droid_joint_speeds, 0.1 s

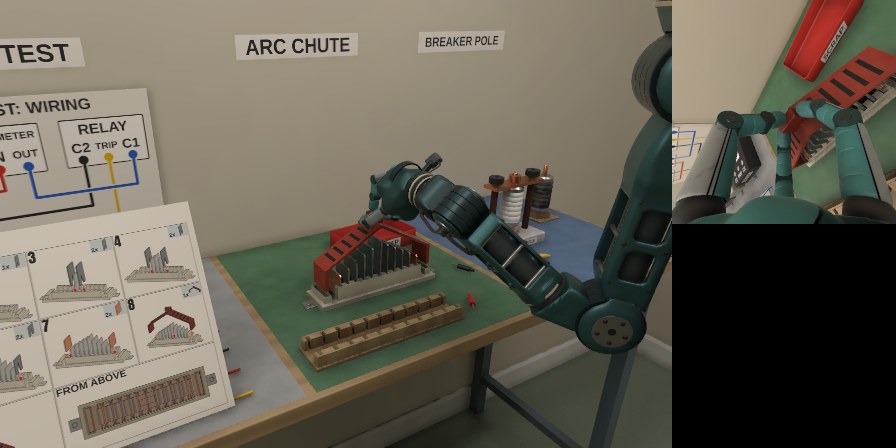R joints -22 -1 131 118 53 42, 528 5 1030, 76 -32 -56, -52 22 -83, 20, tips 0 -6 145, 22 13 152, -20 12 152. Torso joints 666. Base. Camera 41 744 1361, 57 -73 -38, -79 -62 -1

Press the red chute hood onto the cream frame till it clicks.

[0.00, -0.01, -0.01, -0.02, -0.01, 0.03, 0.96, 0.000, 0.000, 0.000, 0.000, 0.000, 0.000, 0.000, 0.000, 0.000, 0.000, 0.000, 0.000, 0.00]
